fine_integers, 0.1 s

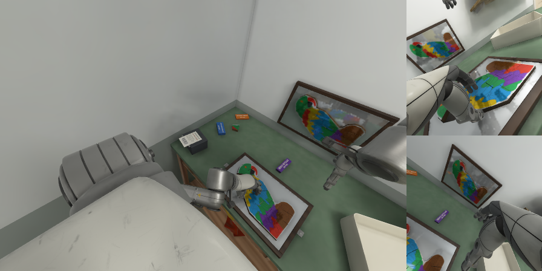R 560 -24 305, 0 0 -100, 100 0 0, 104, tips 9 -10 133, 25 112 135, 7 113 135, -11 113 131. L 431 126 45, 16 -20 -97, -92 34 -22, 50, tips 13 -18 134, 26 -83 136, 7 -84 136, -11 -44 71. Base. Head 50 47. Camera 105 62 719, 44 52 -73, 77 -64 0
56041,-2404,30540,22209,22216,-33,10370,876,-996,13308,2489,11224,13492,652,11268,13535,-1137,11307,13135,43087,12614,4544,-17505,25575,-3955,4960,1320,-1782,13402,2578,-8337,13555,695,-8386,13555,-1088,-4374,7102,0,0,0,8719,8210

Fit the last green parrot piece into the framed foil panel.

56100,-2412,30508,22213,22219,-37,10370,877,-993,13308,2491,11221,13493,655,11266,13535,-1140,11305,13136,43023,12702,5324,-18180,26305,-2095,4998,1362,-1739,13402,2574,-8313,13555,691,-8393,13551,-1086,-4374,7112,-1,0,-1,8715,8212
